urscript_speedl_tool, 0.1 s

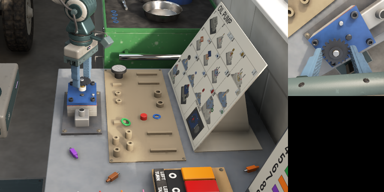R -146 678 1155, 0 100 0, -41 0 -91, 50. Base. Camera 766, 3 53 85, 100 -5 0

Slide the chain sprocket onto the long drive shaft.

speedl(in_tool([-0.001, 0.000, 0.031, 0.00, 0.00, 0.00]), a=5)
rq_move(163)
set_base([0.000, 0.000, 0.00])
